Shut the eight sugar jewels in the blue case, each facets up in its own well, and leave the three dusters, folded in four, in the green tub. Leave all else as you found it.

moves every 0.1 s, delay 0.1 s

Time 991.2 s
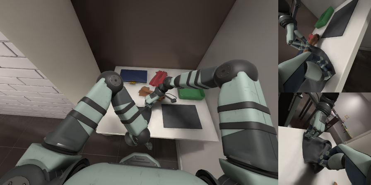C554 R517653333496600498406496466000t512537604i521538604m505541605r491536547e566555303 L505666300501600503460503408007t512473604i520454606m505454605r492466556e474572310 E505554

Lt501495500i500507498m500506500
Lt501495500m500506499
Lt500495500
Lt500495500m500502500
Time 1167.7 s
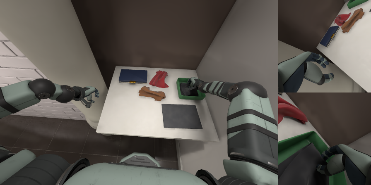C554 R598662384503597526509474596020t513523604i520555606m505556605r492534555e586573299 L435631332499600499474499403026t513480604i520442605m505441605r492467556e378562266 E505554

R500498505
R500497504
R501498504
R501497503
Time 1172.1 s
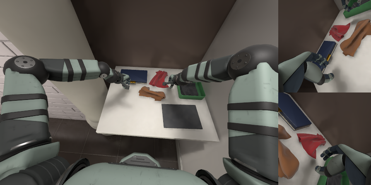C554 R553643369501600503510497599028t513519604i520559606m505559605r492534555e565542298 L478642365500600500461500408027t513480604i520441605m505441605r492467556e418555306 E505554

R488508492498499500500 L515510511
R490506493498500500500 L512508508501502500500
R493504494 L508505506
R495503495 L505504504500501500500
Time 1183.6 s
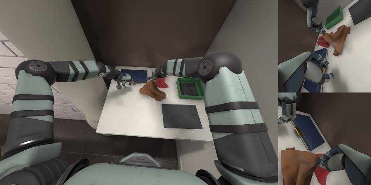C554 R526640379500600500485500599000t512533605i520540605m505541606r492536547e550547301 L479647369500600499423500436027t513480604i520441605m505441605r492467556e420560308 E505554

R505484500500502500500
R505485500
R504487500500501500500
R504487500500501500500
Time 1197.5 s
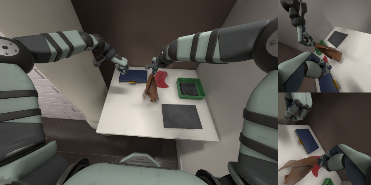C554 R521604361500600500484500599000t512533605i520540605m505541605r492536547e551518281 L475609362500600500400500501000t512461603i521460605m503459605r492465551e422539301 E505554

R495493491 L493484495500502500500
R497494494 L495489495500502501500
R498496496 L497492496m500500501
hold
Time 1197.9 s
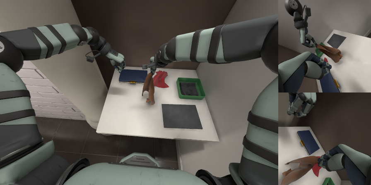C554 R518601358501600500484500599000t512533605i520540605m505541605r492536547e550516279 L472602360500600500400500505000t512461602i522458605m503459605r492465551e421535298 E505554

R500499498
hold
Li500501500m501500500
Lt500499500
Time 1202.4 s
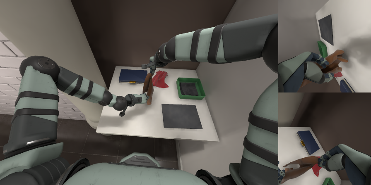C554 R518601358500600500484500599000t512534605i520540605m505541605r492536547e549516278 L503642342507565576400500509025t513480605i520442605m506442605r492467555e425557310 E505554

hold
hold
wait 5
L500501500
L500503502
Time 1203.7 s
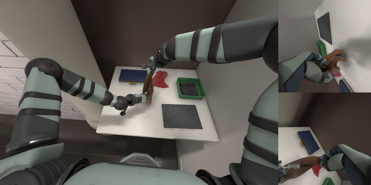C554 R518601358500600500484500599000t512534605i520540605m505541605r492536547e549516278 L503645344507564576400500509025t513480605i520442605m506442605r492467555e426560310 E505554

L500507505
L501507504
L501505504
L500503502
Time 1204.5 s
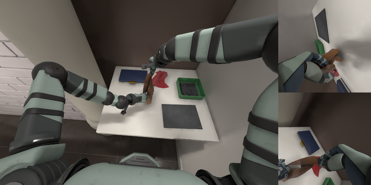C554 R518601358500600500484500599000t512534605i520540605m505541605r492536547e549516278 L503649348507564576400500509025t513480605i520442605m506442605r492467555e427564311 E505554

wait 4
L500502501
L500504504
L500505505
L500504505
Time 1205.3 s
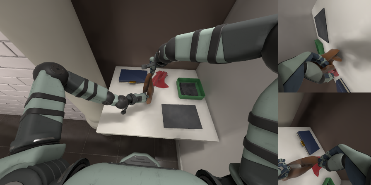C554 R518601358500600500484500599000t512534605i520540605m505541605r492536547e549516278 L503650349507564576400500509025t513480605i520442605m506442605r492467555e427565312 E505554

L501502503
hold
hold
hold
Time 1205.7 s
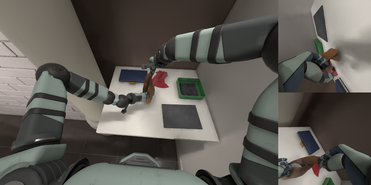C554 R518601358500600500484500599000t512534605i520540605m505541605r492536547e549516278 L503652350507564576400500509025t513480605i520442605m506442605r492467555e428566312 E505554

hold
Lt500495499i500502500m500503500
Lt500494499i500504500m500505500
Lt500495500
Lt500497500i500504500m500505500
Lt500497500i500504500m500505500
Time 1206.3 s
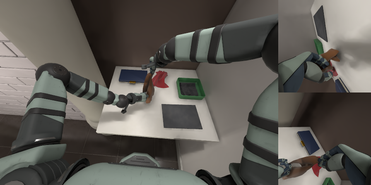C554 R518601358500600500484500599000t512534605i520540605m505541605r492536547e549516278 L503652350507564576400500509017t513475604i520445605m506446605r492467555e428566312 E505554

Lt500496500i500504500m500505500
Lt500496500i500504500m500505500
Lt500496500i500504500m500505500
Lt500496500i500504500m500505500
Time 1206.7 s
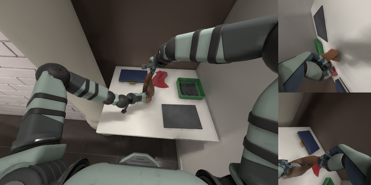C554 R518601358500600500484500599000t512534605i520540605m505541605r492536547e549516278 L503651350507564576400500509008t513471604i520449605m506452605r492467555e428566312 E505554

Lt500496500i500504500m500505500
Lt500496500i500504500m500505500
Lt500496500i500505500m500505500
Lt500495500i500505500m500505500
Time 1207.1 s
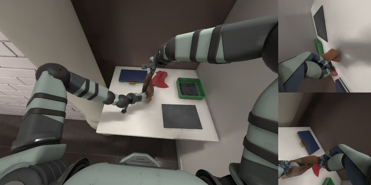C554 R518601358500600500484500599000t512534605i520540605m505541605r492536547e549516278 L503651350507564576400500509000t513467605i520454605m506457606r492467555e428566312 E505554

Lt500493499i500505499
Li500505499
Lt501483494i498507498m498509495r500500499
Lt502472487i496512495m497515491r500500498
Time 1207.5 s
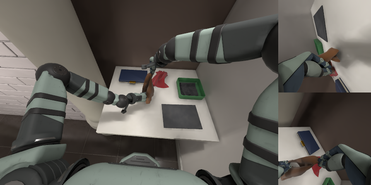C554 R518601358500600500484500599000t512534605i520540605m505541605r492536547e549516278 L503652350507564576400500509000t513468606i521458605m506459607r492467555e428566312 E505554

Lt504463480i494515492m496518487r500500497
hold
Li494512493r500500498
Li494514493m497516489r500500498
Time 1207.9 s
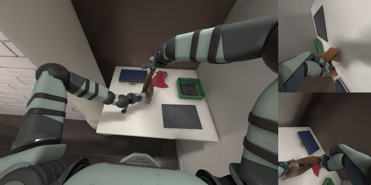C554 R518601358500600500484500599000t512534605i520540605m505541605r492536547e549516278 L503651350507564576400500509000t513464605i521461605m505461606r492467552e428566312 E505554

Lr500500498
Lr500500498
Lr500499498
Lt504466481r500499498
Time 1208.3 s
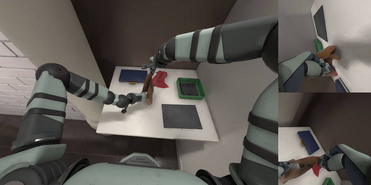C554 R518601358500600500484500599000t512534605i520540605m505541605r492536547e549516278 L503652350507564576400500509000t513464605i520460605m505461606r492466550e428566312 E505554

hold
Lr500499499
Lr500499499
hold
Lr500499499
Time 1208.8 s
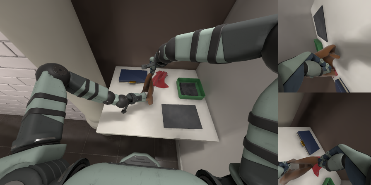C554 R518601358500600500484500599000t512534605i520540605m505541605r492536547e549516278 L503652350507564576400500509000t513464605i520460605m505461606r492465548e428566312 E505554

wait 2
L498498498
L495497498499500500500
L493495497
L492494497499500500500
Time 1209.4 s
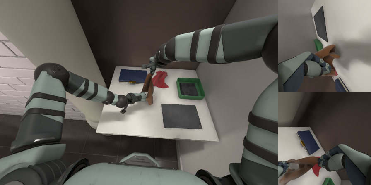C554 R518601358500600500484500599000t512534605i520540605m505541605r492536547e549516278 L502651350507565576400500509000t513464605i520460605m505461606r492464547e427565312 E505554

L491494496
L491494496498500500500
L493495497
L495497498
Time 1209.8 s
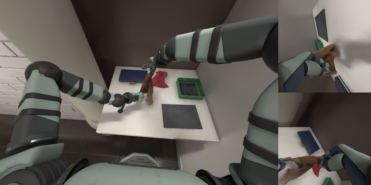C554 R518601358500600500484500599000t512534605i520540605m505541605r492536547e549516278 L498649349507566574400500509000t513464605i520460605m505461606r492464547e423562310 E505554

L497498499
hold
hold
hold
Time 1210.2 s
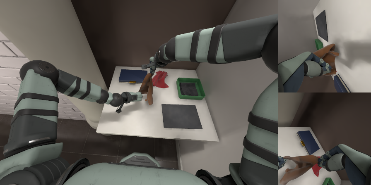C554 R518601358500600500484500599000t512534605i520540605m505541605r492536547e550516278 L497648349507567574400500509000t513464605i520460605m505461606r492464547e422561309 E505554

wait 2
L499498499499500500500
L497496500498500500500
L495493501497500501500
L494491501496500501500
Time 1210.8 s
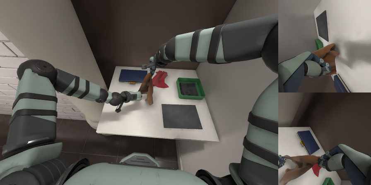C554 R518601358500600500484500599000t512534605i520540605m505541605r492536547e549516278 L496647349507568573400500509000t513464605i520460605m505461606r492464547e421560309 E505554

L492489502495500500500e492490494
L491488504494500500500e491489493
L490487504494500501500e493487493
L489486503494500501500
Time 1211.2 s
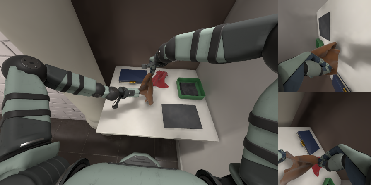C554 R518601358500600500484500599000t512534605i520540605m505541605r492536547e550516278 L492642351507574567400500509000t513464605i520460605m505461606r492464547e418554306 E505554

L490486503494501501500
L490486504493501501500
L489486504493501501500
L489485504493501501500
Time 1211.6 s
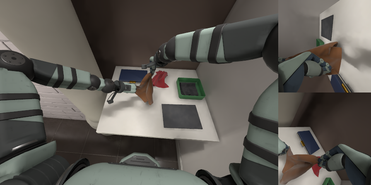C554 R518601358500600500484500599000t512534605i520540605m505541605r492536547e550516278 L487637352506580559401500510000t513464605i520460605m505461606r492464547e415548303 E505554

L489485503493501501500
L489485503493501501500
L490485503493501501500
L490484504493501501500
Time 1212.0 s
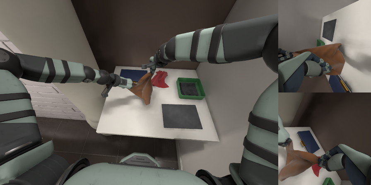C554 R518601358500600500484500599000t512534605i520540605m505541605r492536547e550516278 L482631354506586550401500512000t513463605i520460605m506461606r492464547e413543299 E505554

L492484504493501501500
L493484503493501501500
L494483503493501501500
L493482503492501502500
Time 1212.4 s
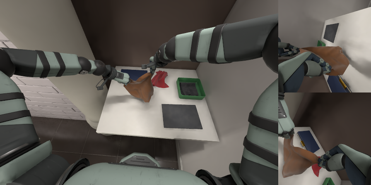C554 R518601358500600500484500599000t512534605i520540605m505541605r492536547e550516278 L478624356506591541401500514000t513463605i520460605m505461606r492464547e413540297 E505554

L494482503492502502500
L495483503492502501500
L495484502493501501500
L495484502493501501500
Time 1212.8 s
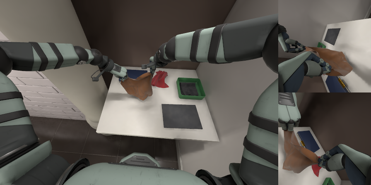C554 R518601358500600500484500599000t512534605i520540605m505541605r492536547e550516278 L475617357505596529401500516000t513463605i520460605m505461606r492464547e414537296 E505554

L496484502493501501500
L497485502494501502500
L498485502494500502500
L499486502494500501500
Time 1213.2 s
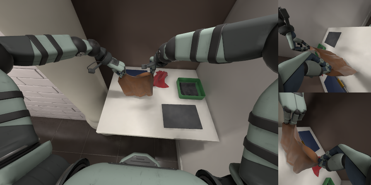C554 R518601358501600500484500599000t512534605i520540605m505541605r492536547e550516278 L473610358503598520401500517000t513463605i520460605m505461606r492464547e417535296 E505554

L499486501494501501500
L499487501495501501500
L499488501496500501500
L499490500496500501500
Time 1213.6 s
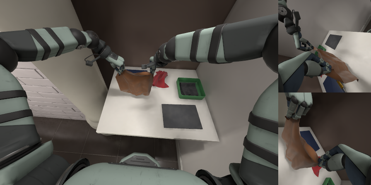C554 R518601358500600500484500599000t512534605i520540605m505541605r492536547e550516278 L472605359502599511402500518000t513464605i521459605m505461606r492464547e419535297 E505554

L500492500497501501500
L500495499498500500500
L500497499499500500500
hold
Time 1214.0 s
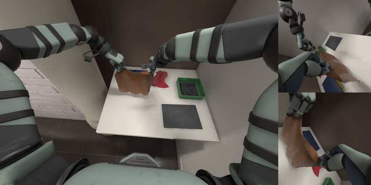C554 R518601358500600500484500599000t512534605i520540605m505541605r492536547e549516278 L472602360502600507402500518000t512464605i520460605m505461606r492464547e421534298 E505554

hold
hold
hold
hold
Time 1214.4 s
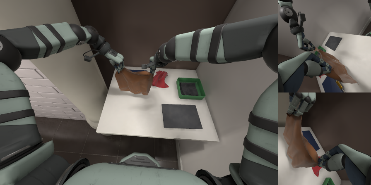C554 R518601358500600500484500599000t512534605i520540605m505541605r492536547e550516278 L472602360501600507402500518000t512464605i520460605m505461606r492464547e421534298 E505554

hold
hold
hold
hold
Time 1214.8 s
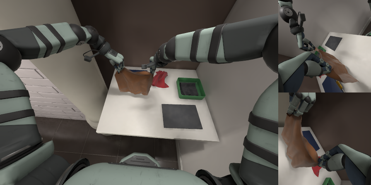C554 R518601358500600500484500599000t512534605i520540605m505541605r492536547e550516278 L472602360501600507402500518000t512464605i520460605m505461606r492464547e421534298 E505554

hold
hold
hold
hold
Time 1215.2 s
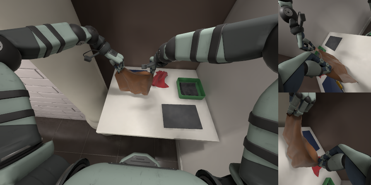C554 R518601358500600500484500599000t512534605i520540605m505541605r492536547e550516278 L472602360501600507402500518000t512464605i520460605m505461606r492464547e421534298 E505554

hold
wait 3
L501499498499502500500
L501499498499505501500
R501500498 L501499498499508501500
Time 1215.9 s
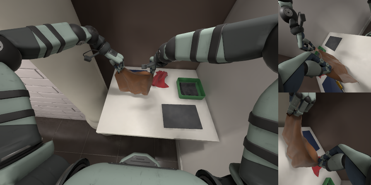C554 R518601358500600500484500599000t512534605i520540605m505541605r492536547e550516278 L472602360501600506402500519000t512464605i520460605m505461606r492464547e421535298 E505554

R501500497 L500500498498510501500
R501500497500501500500 L500500498498512501500
L500499498498515502500
R500499497 L500500497497516502500
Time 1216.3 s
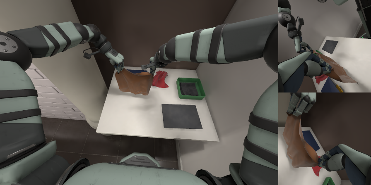C554 R518601357500600500485500599000t512534605i520540605m505541605r492536547e549515278 L471602359501600504406500534000t512464605i520460605m505460606r492464547e425536301 E505554

R500499497500501500500 L500500497497516502500
R501500497 L500500497497516502500
R501500497500501500500 L500500497497516502500
R500500497 L500500497497516502500
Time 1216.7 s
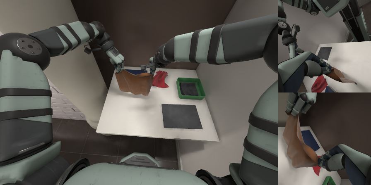C554 R518601357501600500486500599000t512534605i520540605m505541605r492536547e549515277 L471602359499600499417499556000t512464605i520460605m505460606r492464547e433539305 E505554

R500500497500501501500 L500500497498515502500
R501500497 L500500497498515503500
R501500496500501500500 L499500497498516504500
R501500496500502500500 L499500497498516504500
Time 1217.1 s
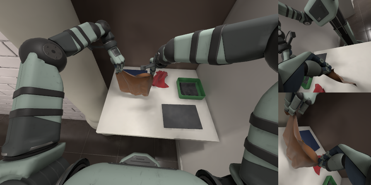C554 R518601356500600500487500599000t512534605i520540605m505541605r492536547e549515277 L471602358495600496432499574000t512464605i520460605m506460606r492464547e440544308 E505554

L499500496498516504500
R500500497501501500500 L499500496498516504500
R501500497501501500500 L499500496498516504500
R501500496500502500500 L499501496498516504500e520513504
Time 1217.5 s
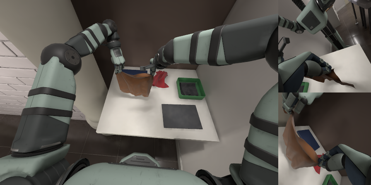C554 R518602355500600500489500599000t512534605i520540605m505541605r492536547e548515277 L470602357488599495452499588000t512464605i520460605m506460606r492464547e447549310 E505554

L499500496498515504500e521509501
R501500497500501500500 L499499496499513503500e521503499
L499499496500511502500
R501499497 L499499496500509502500
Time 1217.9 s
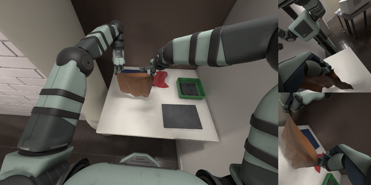C554 R518602354500600500492500600000t512534605i520540605m505541605r492536547e548514276 L469603357482598496473499596000t512464605i520460605m506460606r492464547e455550310 E505554

L499500496500506502500
R499499499500501500500
hold
hold
